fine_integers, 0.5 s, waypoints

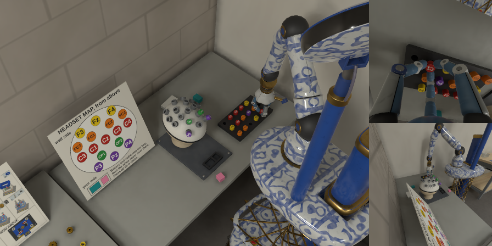R 393 -146 784, 0 -1 -100, 7 100 -1, 16, tips 0 -17 146, 14 8 146, -13 8 147. Base. Camera -400 913 2331, 49 -37 -79, -61 -79 -1
39285,-14611,78400,1035,31355,-104,1595,0,-1673,14631,1380,775,14627,-1333,762,14650,0,0,0

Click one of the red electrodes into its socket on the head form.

39759,-10244,86624,1609,30877,-800,0,0,204,13653,-795,-515,13166,999,-604,13073,5,-10,0
